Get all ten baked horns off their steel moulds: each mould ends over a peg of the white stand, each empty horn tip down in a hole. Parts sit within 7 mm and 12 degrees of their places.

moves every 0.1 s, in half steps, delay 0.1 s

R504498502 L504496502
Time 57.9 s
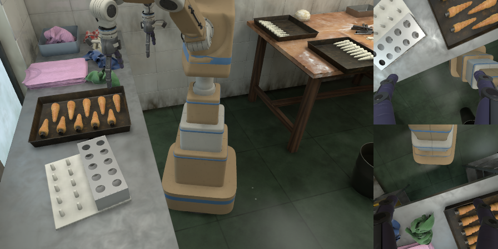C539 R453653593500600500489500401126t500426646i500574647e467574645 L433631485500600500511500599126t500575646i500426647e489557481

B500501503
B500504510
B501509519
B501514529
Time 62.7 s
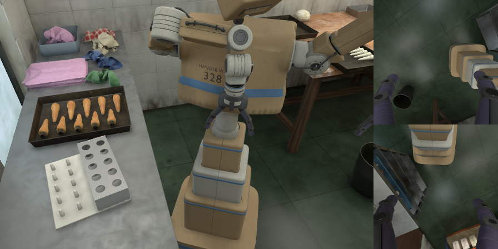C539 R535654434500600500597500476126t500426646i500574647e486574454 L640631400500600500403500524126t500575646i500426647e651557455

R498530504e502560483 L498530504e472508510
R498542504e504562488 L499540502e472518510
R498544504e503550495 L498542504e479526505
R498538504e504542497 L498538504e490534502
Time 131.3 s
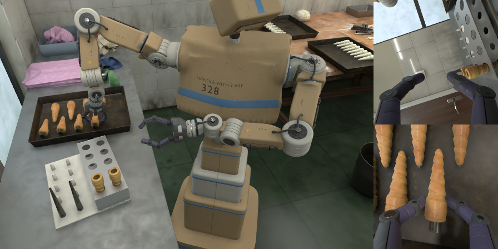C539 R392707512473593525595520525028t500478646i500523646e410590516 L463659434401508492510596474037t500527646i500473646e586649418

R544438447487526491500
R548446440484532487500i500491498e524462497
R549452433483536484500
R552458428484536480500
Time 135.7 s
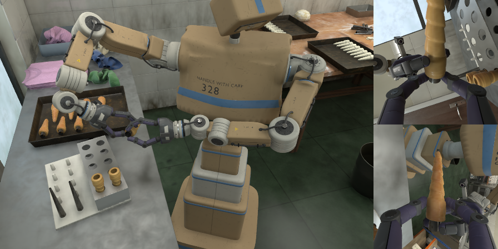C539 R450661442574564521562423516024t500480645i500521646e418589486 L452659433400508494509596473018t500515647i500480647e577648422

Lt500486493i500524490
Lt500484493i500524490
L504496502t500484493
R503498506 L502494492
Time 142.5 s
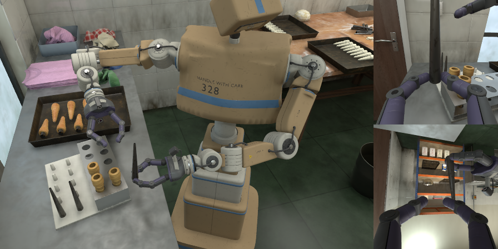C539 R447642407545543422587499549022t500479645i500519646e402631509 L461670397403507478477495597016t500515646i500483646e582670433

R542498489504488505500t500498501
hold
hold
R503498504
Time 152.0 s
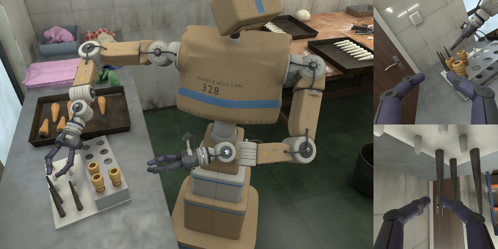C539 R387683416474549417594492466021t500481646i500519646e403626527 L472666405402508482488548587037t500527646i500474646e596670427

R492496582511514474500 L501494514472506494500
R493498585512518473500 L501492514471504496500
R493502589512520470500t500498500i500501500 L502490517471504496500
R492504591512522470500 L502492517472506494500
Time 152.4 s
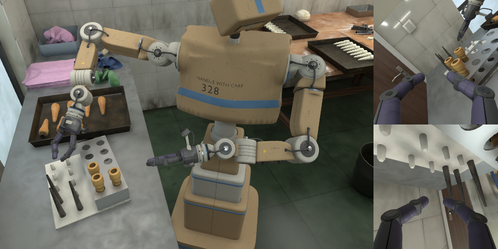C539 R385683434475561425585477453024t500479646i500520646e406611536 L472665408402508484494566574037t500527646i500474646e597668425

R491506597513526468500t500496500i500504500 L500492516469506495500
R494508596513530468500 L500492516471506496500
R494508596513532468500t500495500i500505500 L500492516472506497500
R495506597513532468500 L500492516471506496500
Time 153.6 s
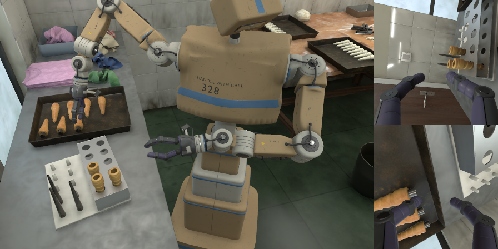C539 R381690498484591461493460409049t500467646i500533646e424587553 L470662418401510492509598516037t500527646i500474646e596659420

R503500592509548471500 L498492517471508498500
R504500590509550471500 L496492516471508498500
R504498590508550472500 L496490516470506497500
R505498589508548472500 L493492517471506498500
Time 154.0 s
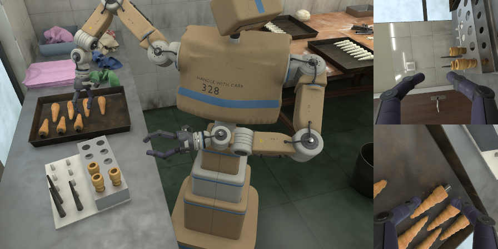C539 R381690518492595471452471417049t500467646i500533646e427585556 L468661421401511495511599494037t500527646i500474646e595656418

R508498591509548471500 L491494516471508498500
R509498589510550473500 L490494515471508498500
R511500590510552473500 L488494514473506499500e482478495
R511502590510550473500 L493494510484504500500
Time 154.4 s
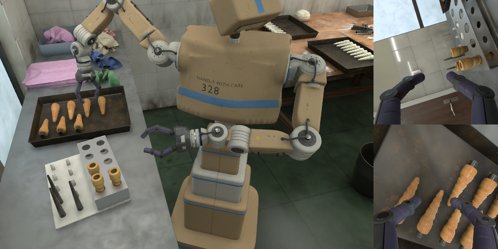C539 R383691538503598478420490441049t500467646i500533646e428586558 L465660425401511498511595472037t500527646i500474646e591653417

R514506589509548475500
R514514584507542479500
R513522573506534485500 L504498500500500500500
R509516543504520493500 L504498502
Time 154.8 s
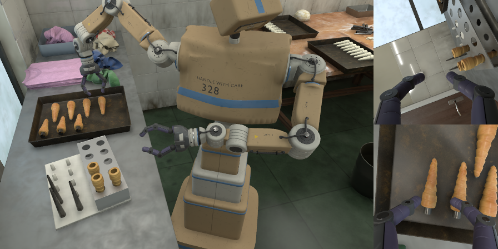C539 R386694556513597480405506470049t500467646i500533646e426592560 L465660425401511498511595470037t500527646i500474646e591652417

hold
hold
hold
hold
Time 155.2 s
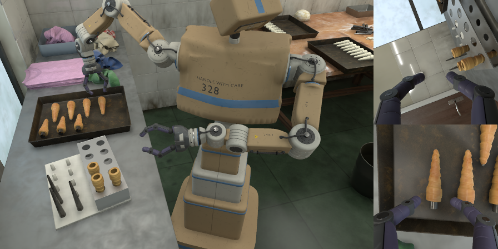C539 R386695558513597481404507472049t500467646i500533646e426593560 L465660425401511498511595470037t500527646i500474646e591652417

hold
hold
R501498503 L501496503
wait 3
R509516496
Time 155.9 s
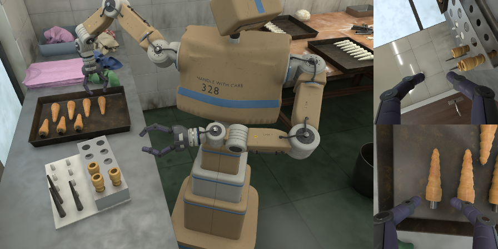C539 R386695558513597481404507472049t500467646i500533646e426593560 L465660425401511498511595470037t500527646i500474646e591652417

R514534491
R512536490
R508530493
R507528495
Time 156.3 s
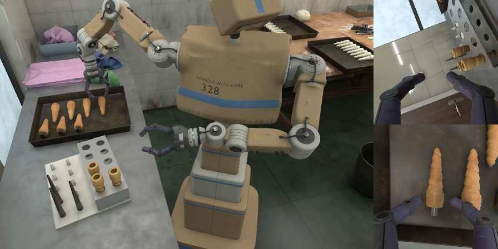C539 R388702556513597481404507472049t500467646i500533646e425597562 L465660425401511498511595470037t500527646i500474646e591652417

R507528495 L504498502
R506524497
R504518497
R503508499
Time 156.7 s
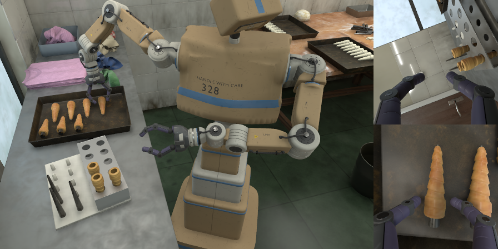C539 R389709555513597481404507472049t500467646i500533646e423601562 L465660425401511498511595470037t500527646i500474646e591652417

Rt500505500i500495500
hold
Rt500505500i500495500
Rt500505500i500495500
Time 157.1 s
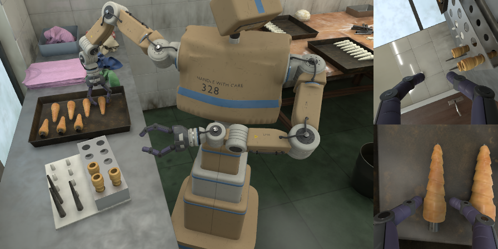C539 R388710555513597481404507472042t500471646i500529647e423601562 L465660425401511498511595470037t500527646i500474646e591652417

Rt500505500i500495500
Rt500505500i500495500
Rt500505500i500495500
Rt500501500i500499500
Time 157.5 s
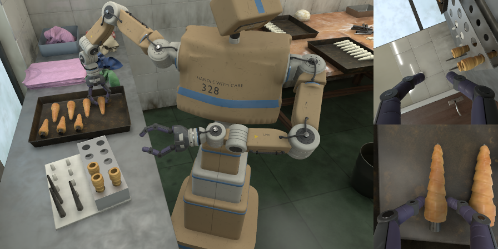C539 R388710555513597481404507472032t500476646i500524647e423601562 L465660425401511498511595470037t500527646i500474646e591652417

Rt500503499i500494499
Rt500506498i500491497
R503492499
R501468489500496500500t500507498i500490497
R503442474499488502500i500491498
R510438447498476504500
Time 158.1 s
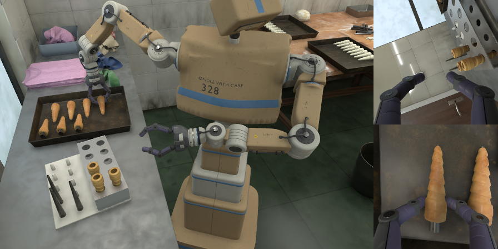C539 R388705553513597481405507470028t500477646i500522646e425596561 L465660425401511498511595470037t500527646i500474646e591652417

R517444418495464504500i500492498
R522456403493456505500
R528466401491452504500
R530472405488448505500
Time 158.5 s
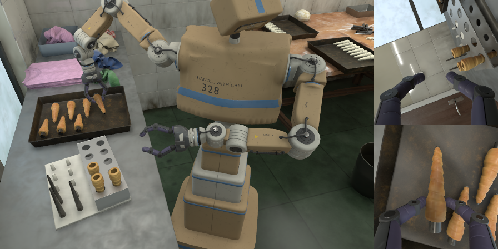C539 R392695535514597482417502444027t500478646i500522646e426587556 L465660425401511498511595470037t500527646i500474646e591652417

R533474409486448506500e492482473
R535476410484446505500
R537476411484444505500
R535478417485444503500
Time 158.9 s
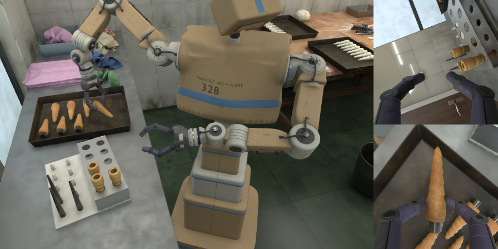C539 R399690514518596479446492416026t500478646i500521646e425583550 L465660425401511498511595470037t500527646i500474646e591652417

R535478421483446502500
R535478421480446503500
R538478425481444501500
R539478428481444501500
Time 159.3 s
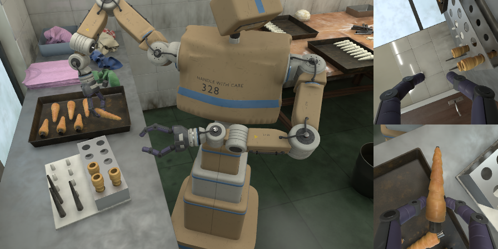C539 R406686496525594477486480403026t500478646i500521646e421583545 L465660425401511498511595470037t500527646i500474646e591652417

R537480431479446500500
R539478432479446500500
R538478434480446499500
R538478437480448496500
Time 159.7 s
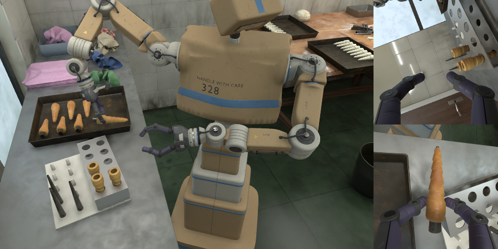C539 R415682481535591477526467409026t500478646i500521646e417585537 L465660425401511498511595470037t500527646i500474646e591652417

R539478439480450496500e480508453
R539478444480450496500
R538478446480452494500
R539476444479454493500
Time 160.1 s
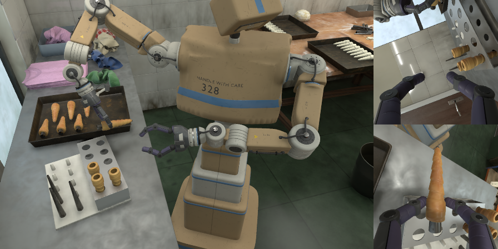C539 R423678467547586480557454432026t500478646i500521646e413586527 L465660425401511498511595470037t500527646i500474646e591652417

R541476445479454493500
R542476447480456491500
R543476446480454491500
R545474445481454490500
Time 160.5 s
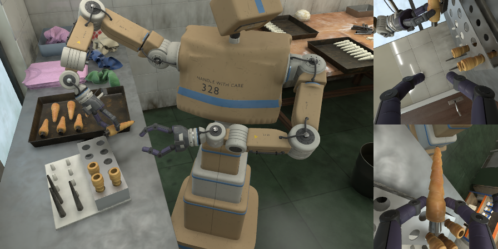C539 R432673455558580486572442463026t500478646i500521646e412587514 L465660425401511498511595470037t500527646i500474646e591652417

R548472444480454487500
R554470442478454486500
R556470442480456487500
R559472445483460489500
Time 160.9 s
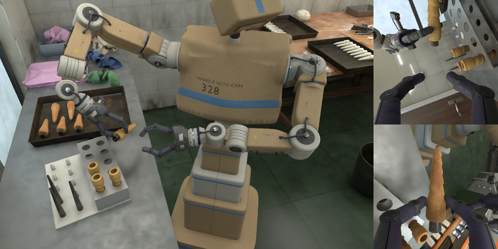C539 R443667442568573498573432499026t500478646i500521646e414587498 L465660425401511498511595470037t500527646i500474646e591652417

R559474450487464491500
R537482470492480494500
R514492491
hold
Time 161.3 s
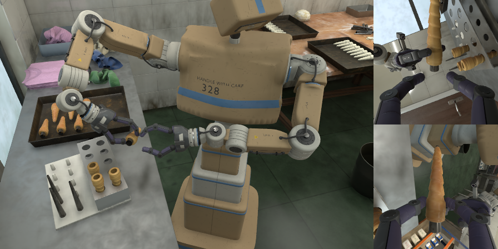C539 R453663433572569508567428519026t500478646i500521646e417589488 L465660425401511498511595470037t500527646i500474646e591652418

hold
hold
L489496499495504502500
L473494499490506502500
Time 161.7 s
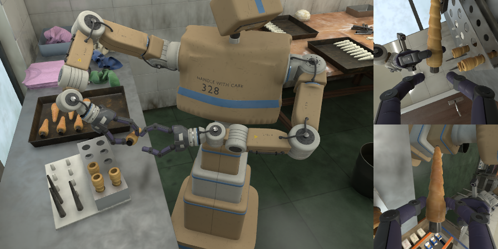C539 R452663434572569507567428519026t500478646i500521646e417589489 L464660425401511499511595469037t500527646i500474646e590652418

L470496502
L471498503
L471500503
L474500502
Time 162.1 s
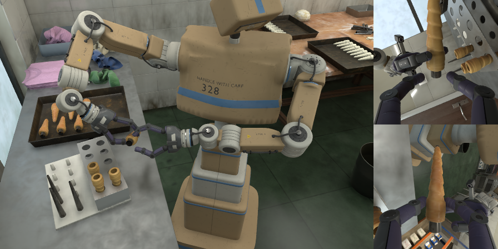C539 R452664434572569507567428519026t500478646i500521646e417589489 L457660425401510501509593466037t500527646i500474646e583651420

L487498502
Lt500494500i500504500
L504496502
Lt500494500i500504501
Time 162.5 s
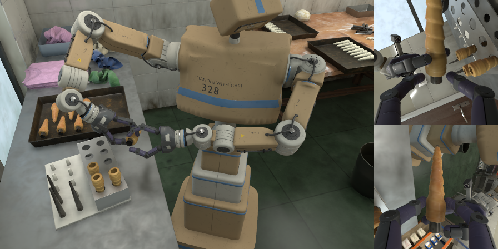C539 R452663433572569507567428519026t500478646i500521646e417589489 L454660425401510501510593466032t500524646i500475646e581651421

Lt500494500i500504501
Lt500494500i500505500
Lt500494500i500506500
Lt500494500i500506500
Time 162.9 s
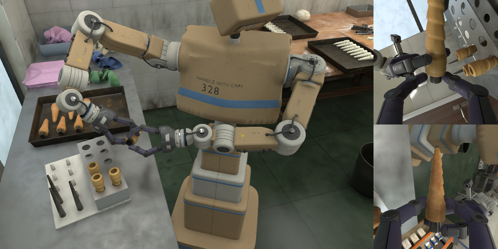C539 R452663434572569507567428519026t500478646i500521646e417589489 L454660425401510500510593466020t500516646i500480647e581651421

Lt500499499i500501499
Lt500494497i500510496
Lt500488494i500518492
R503498504 L503496499t500484493i500523490
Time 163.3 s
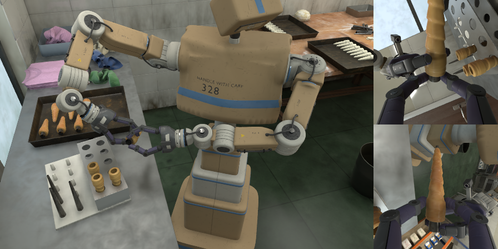C539 R452663434572569507567428519026t500478646i500521646e417589489 L454660425401510500510593466016t500515646i500482646e581651421

R503500511 L501494489
R506504523 L501488478t500488495i500518493
R507510538 L500482462t500492497i500511496
R508514549 L499476447t500494498i500509497
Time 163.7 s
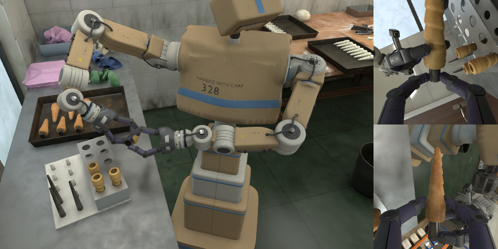C539 R453665437572569507567428519026t500479645i500521646e416588492 L454659421401510501510593466014t500514646i500483646e580649420

R507516558 L497472437
R503518558497500501500 L497472437
R482524538484510500500 L501482460
R462528511469520504500 L502490488
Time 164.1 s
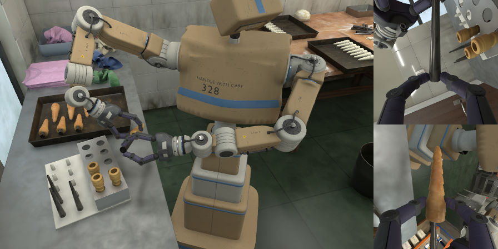C539 R453669448572569504568429520026t500479645i500521646e412589503 L452654408401510501509593466015t500514646i500483646e578643420

R463524496460522508500e478526570
R474518486458520511500
R483510482460518515500
R485502481462518516500
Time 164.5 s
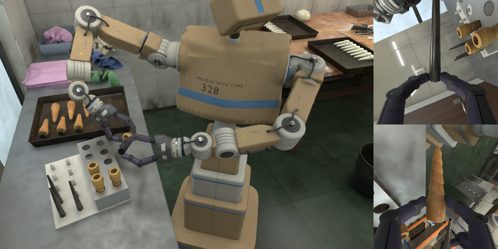C539 R445675445566569471575440528026t500479646i500521646e408594519 L452654407401510501510593466015t500514646i500483646e578643420

R486498479463520519500
R488494480465520518500
R488490480465522518500
R486488479467522519500
